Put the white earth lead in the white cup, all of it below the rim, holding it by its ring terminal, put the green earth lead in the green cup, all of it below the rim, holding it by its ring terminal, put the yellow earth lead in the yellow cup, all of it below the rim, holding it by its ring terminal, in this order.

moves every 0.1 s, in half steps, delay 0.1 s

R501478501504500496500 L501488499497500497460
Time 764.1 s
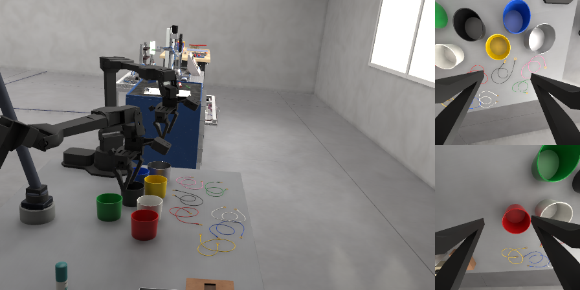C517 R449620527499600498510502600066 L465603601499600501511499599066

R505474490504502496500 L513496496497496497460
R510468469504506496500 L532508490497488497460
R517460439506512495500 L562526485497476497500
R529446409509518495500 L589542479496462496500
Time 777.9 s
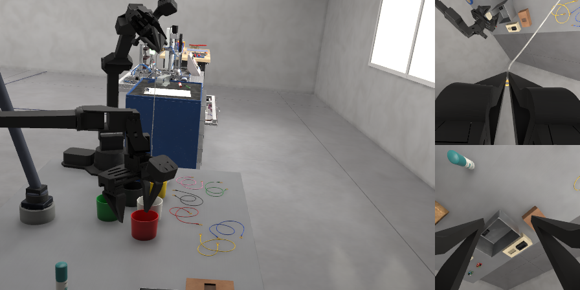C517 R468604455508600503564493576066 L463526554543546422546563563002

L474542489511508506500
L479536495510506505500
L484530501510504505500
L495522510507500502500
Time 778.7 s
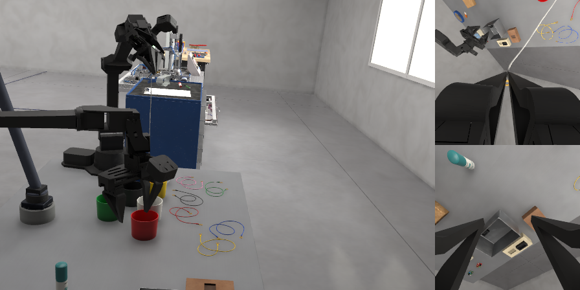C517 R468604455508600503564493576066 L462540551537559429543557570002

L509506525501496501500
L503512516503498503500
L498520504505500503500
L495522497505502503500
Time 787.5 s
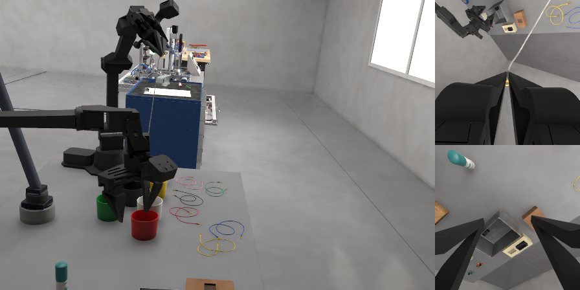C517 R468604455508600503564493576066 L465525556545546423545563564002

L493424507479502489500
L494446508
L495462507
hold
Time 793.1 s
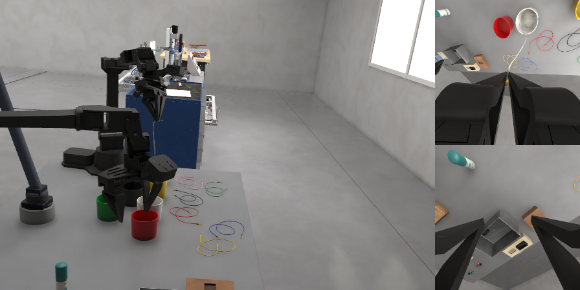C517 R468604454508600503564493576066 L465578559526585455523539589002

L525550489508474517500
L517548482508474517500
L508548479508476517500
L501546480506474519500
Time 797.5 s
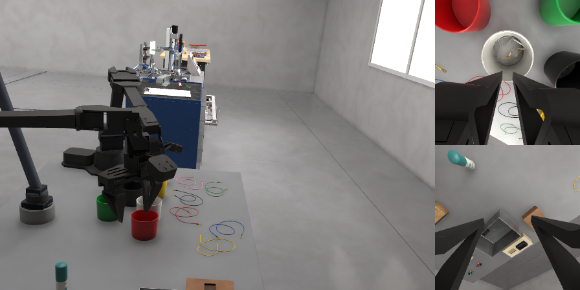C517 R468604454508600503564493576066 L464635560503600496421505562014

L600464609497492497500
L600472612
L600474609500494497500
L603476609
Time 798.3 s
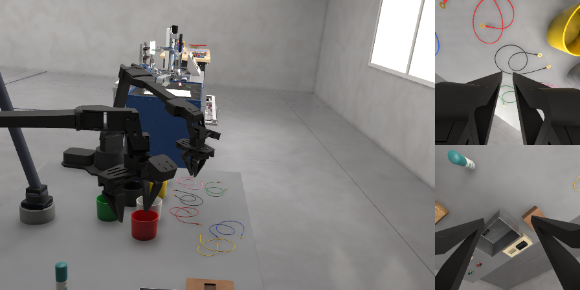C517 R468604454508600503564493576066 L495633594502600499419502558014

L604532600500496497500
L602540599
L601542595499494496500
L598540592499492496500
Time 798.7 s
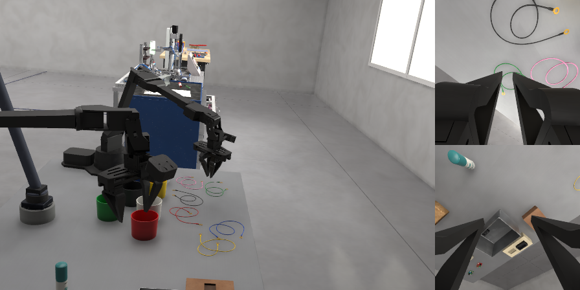C517 R468604454508600503564493576066 L509640610501600500418501557014

L589534581499490496500
L576528569499488496500
L561516550497490494500
L545506532497492494500
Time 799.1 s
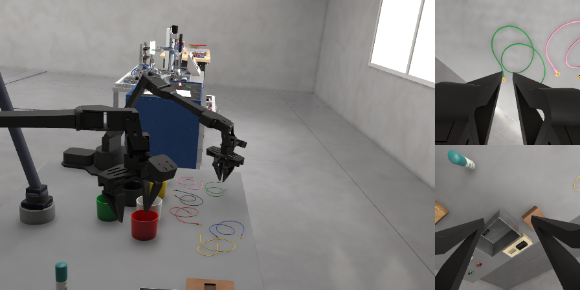C517 R468604454508600503564493576066 L520649623500600501415499552014

L533496516
hold
hold
hold
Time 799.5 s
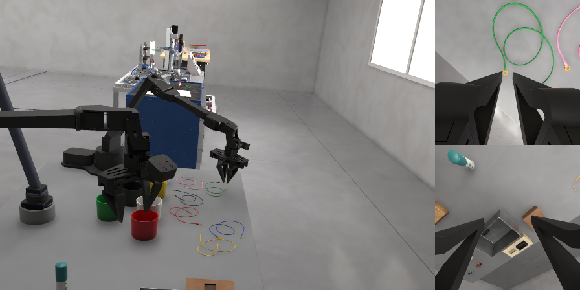C517 R468604454508600503564493576066 L523651627500600500413500550014

hold
L517496498497492494500
L520508495497486494500
L520520495497482494500
L519520497497484494500
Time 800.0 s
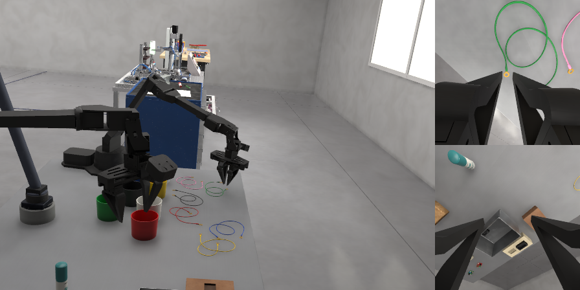C517 R468604454508600503564493576066 L524653626500600500412500547014

L514518498499488496500
L509514498
hold
hold
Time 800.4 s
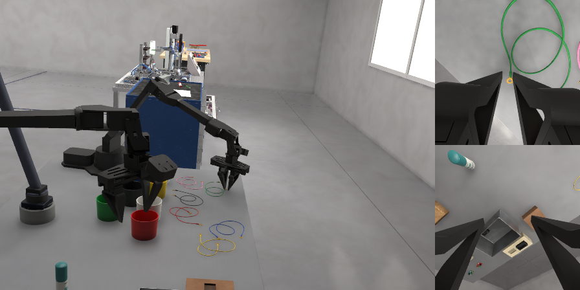C517 R468604454508600503564493576066 L525658626500600500409500541014

L504494499500498497500
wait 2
L504494499500500497486
hold
L503494500
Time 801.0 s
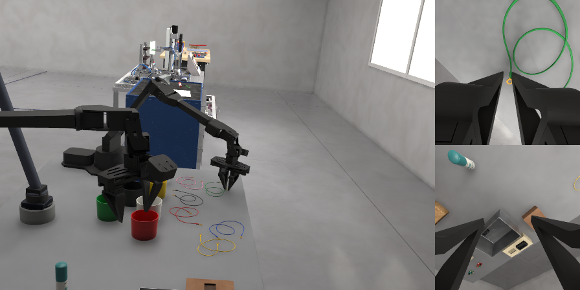C517 R468604454508600503564493576066 L526658626501600500409501541007

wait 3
L504476499499500496500
L507456499499500493500
L504432499498502489500
L504404499495504483500
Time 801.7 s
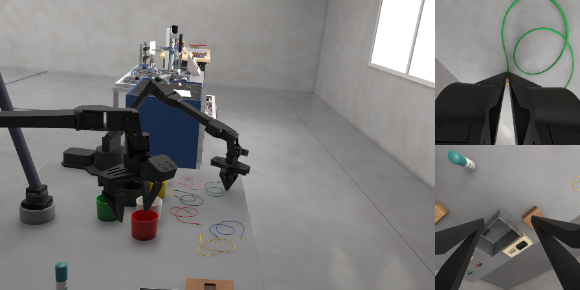C517 R468604454508600503564493576066 L525658626501600500409501541002

L503372500493506474500
L500352500493508468500
L494336500492510464500
L490326498492512461500
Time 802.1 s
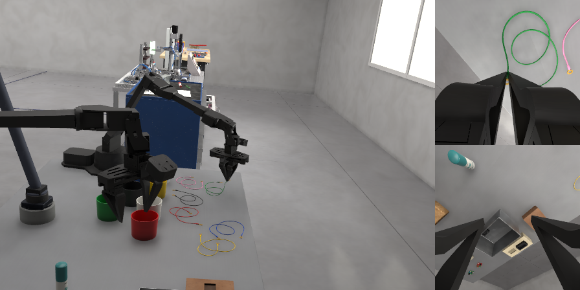C517 R468604454508600503564493576066 L525646626508600498410508543002

L480322496492514461500
L473324494492514461500
L469328493492514461500
L466330493492512461500
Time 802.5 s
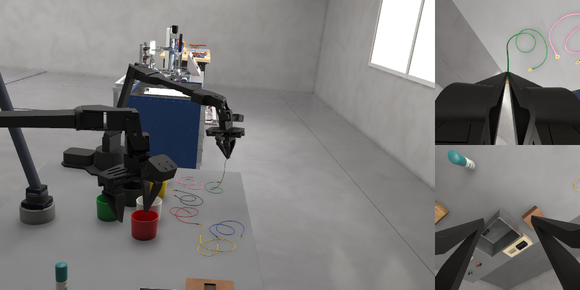C517 R468604454508600503564493576066 L523623626525597493415525547002

L468328497492512461500
L467324500494512460500
L469322501494512460500
L472318498494512457500
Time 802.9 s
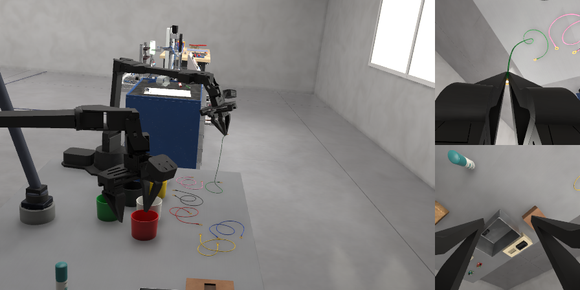C517 R468604454508600503564493576066 L518600626540591489424540551002

L475318496494512457500
L475320496494510457500
L475320496495510459500
L476320497495510459500
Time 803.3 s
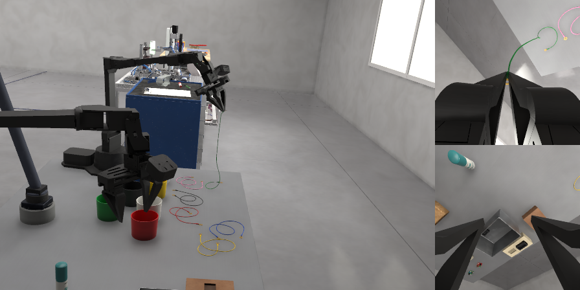C517 R468604454508600503564493576066 L515578626555582484435554554002

L482324495495510459500
L488330495496508460500
L489330497496508460500
L489330497496508460500
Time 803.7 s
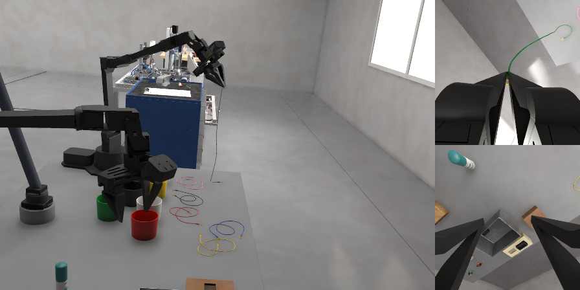C517 R468604454508600503564492576066 L514555626568571480448565555002

L489336497498508462500
L486344496496510463500
L479360489499512466500
L470382481500512470500
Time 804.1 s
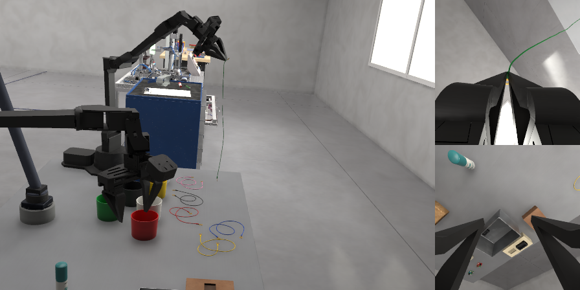C517 R468604454508600503564492576066 L513532625579557477463574556002

L456404472501514475500
L443424463503518479500
L436448458504522483500
L432466454505524488500
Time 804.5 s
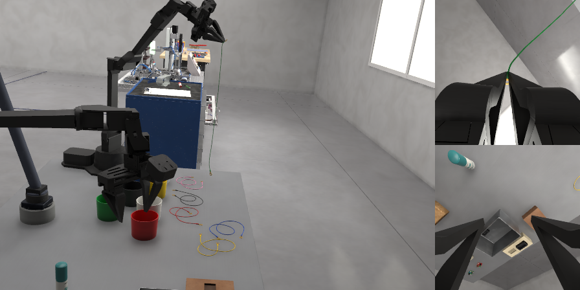C517 R468604454508600503564492576066 L509518622583547471477577559002

L419474449505526490500
L414482440506530492500
L406484431506534492500
L402484427505536490500
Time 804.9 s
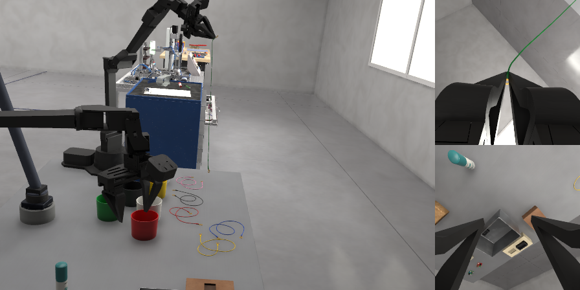C517 R468604454508600503564492576066 L500516613580546462487575564002

L398484425505538490500
L395484425505540490500
L395486425505542490500
L396486426503542489500
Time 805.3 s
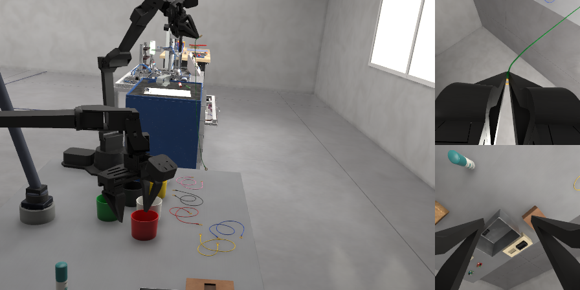C517 R468604454508600503564492576066 L486516601572546449502573568002

L395488425503544489500
L396486424502544490500
L398488419502544490500
L401490420502542490500
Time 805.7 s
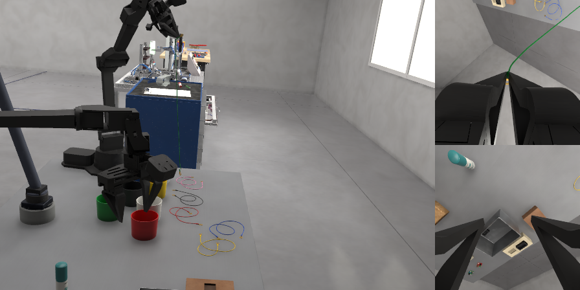C517 R468604454508600503564492576066 L471516588561546435521570568002

L404490420502542490500
L408488419502542490500
L411484424501540489500
L410482430499538490500
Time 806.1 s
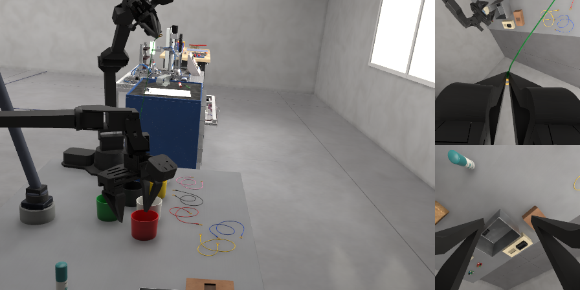C517 R468604454508600503564492576066 L457516574546546424538567564002

L414484437499534490500
L421486442499530490500
L430486450499526493500
L438484458497522494500
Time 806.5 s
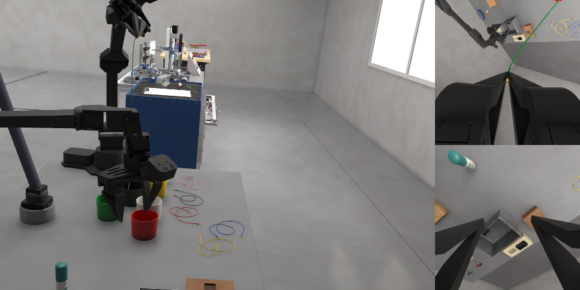C517 R468604454508600503564492576066 L444516562533546418552564556002

L449484468495516497500
L459482475495514497500
L467482481
L475480487495508497500
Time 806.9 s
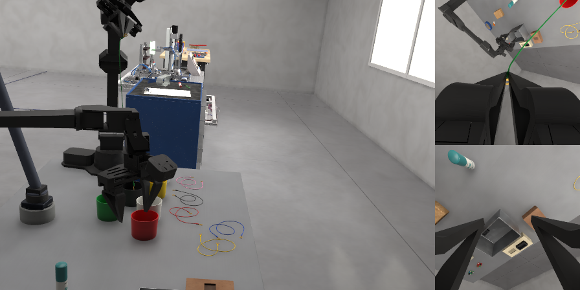C517 R468604454508600503564492576066 L436517555525547415559563551002

L482482495
L487482501
hold
hold
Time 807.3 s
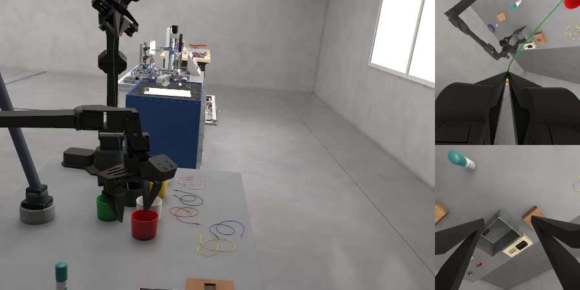C517 R468604454508600503564492576066 L434517553523546414560562550002

L493484507494502500500
hold
hold
L495484507
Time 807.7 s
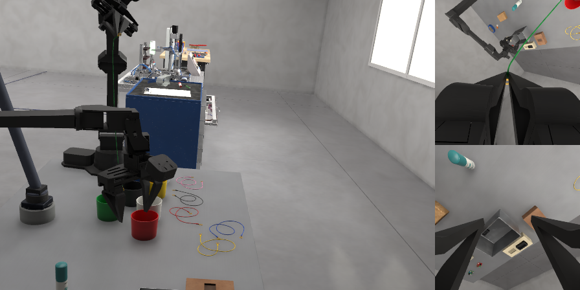C517 R468604454508600503564492576066 L433516553522546414560563549002

hold
hold
hold
hold
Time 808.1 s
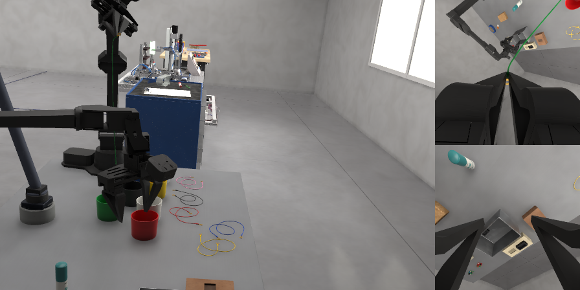C517 R468604454508600503564492576066 L433516553522546414560563549002

hold
hold
hold
hold
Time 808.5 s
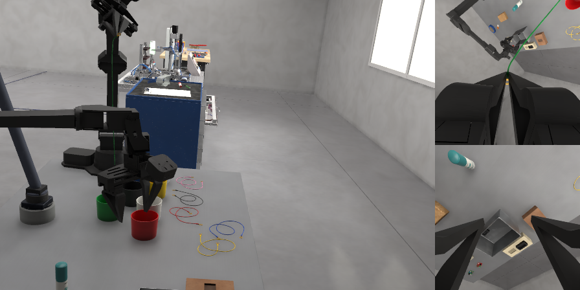C517 R468604454508600503564492576066 L433516553522546414560563549002

hold
hold
hold
hold
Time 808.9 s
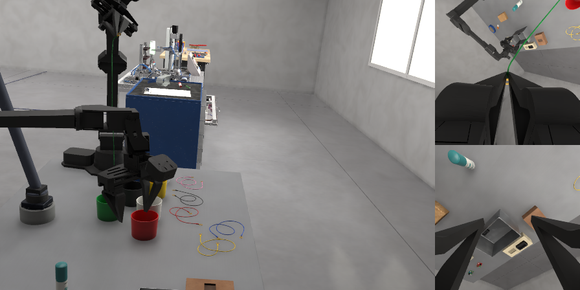C517 R468604454508600503564492576066 L433516553522546414560563549002

hold
hold
hold
hold
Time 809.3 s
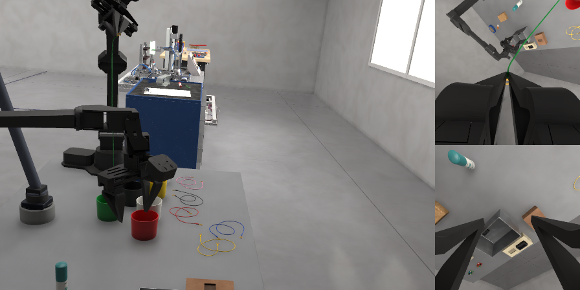C517 R468604454508600503564492576066 L433516553522546414560563549002

hold
hold
hold
hold
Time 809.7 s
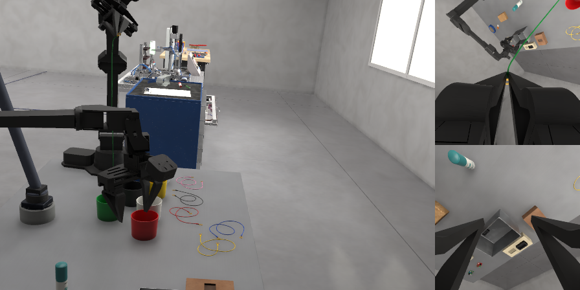C517 R468604454508600503564492576066 L433516553522546414560563549002

hold
hold
hold
hold
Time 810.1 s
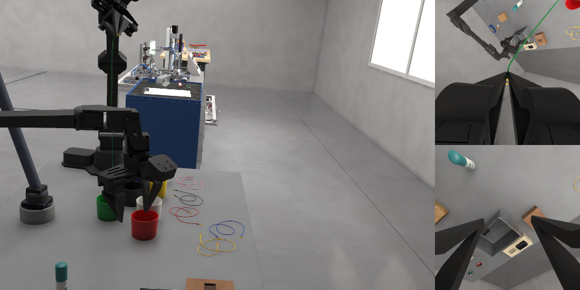C517 R468604454508600503564492576066 L433516553522546414560563549002

hold
hold
L495502510500502500500
R501484499 L495520510506502500500
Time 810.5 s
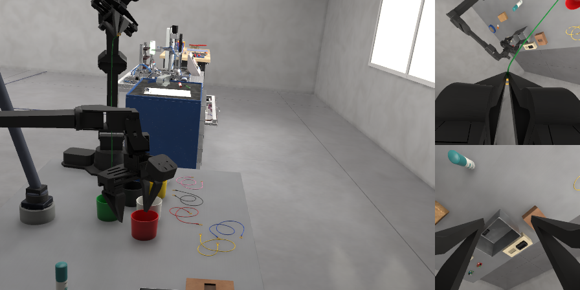C517 R468604454508600503564492576066 L433516553522546414560563549002

L502546509511500501500
L509558510515496502500
L508568506517498504500
L501572501518500505500
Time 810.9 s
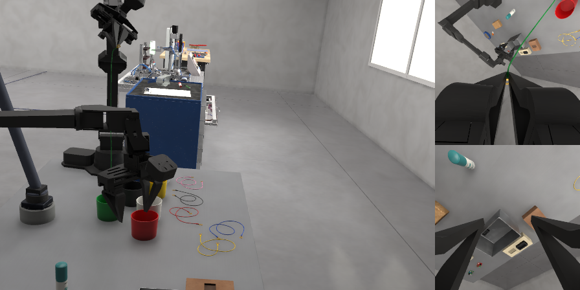C517 R468604454508600503564492576066 L433526552521554418559559554002

L476574497518506505500
L456572493520512504500
L465574488520510504500
L492574485520502504500
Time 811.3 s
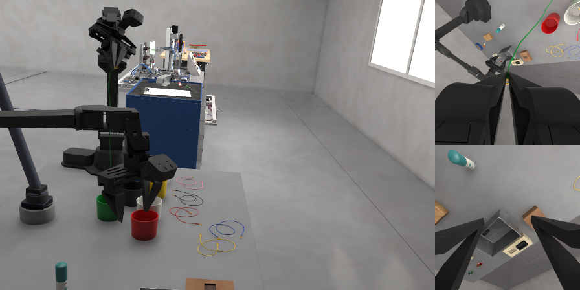C517 R468604454508600503564492576066 L431540549516565426559554560002

L532572493518494502500
L554572500518488502500
L556566514517486504500
L545558524514488504500
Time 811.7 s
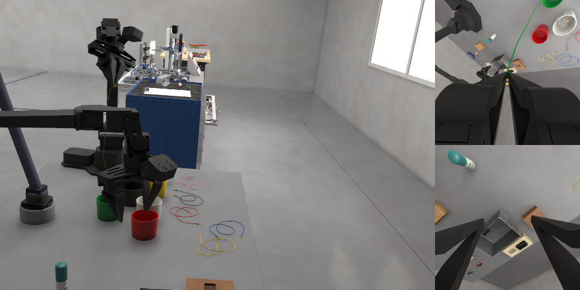C517 R468604454508600503564492576066 L434553548516574434556548567002

L530554527513492502500
L517548528511494503500
L508540527510496502500
L501538526510498502500
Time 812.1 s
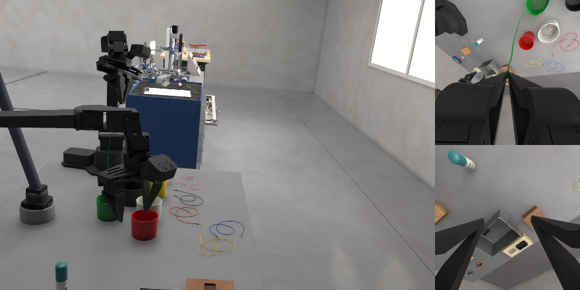C517 R468604454508600503564492576066 L438565551517580443552542575002

L490538522511504501500
L481540520511512498500
L474546516514520495500
L468552507516524494500
